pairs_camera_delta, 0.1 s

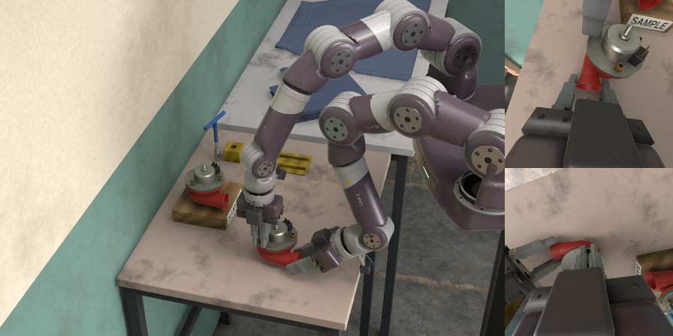R 19 164 1797, 3 81 59, -94 -19 30, 8. L 104 215 1810, -72 35 59, 35 -55 76, 46. Base. Camera 1269, -3 -81 -59

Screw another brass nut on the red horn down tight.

R: position x=+0 y=+1 z=+0 rotation rx=+0.2 ry=+4.9 rz=+3.5 grip=-8 | L: position x=+0 y=+0 z=+0 rotation rx=+0.2 ry=+0.2 rz=+0.1 grip=-8 | base forward=+0 left=+0 turn_left=+0.0
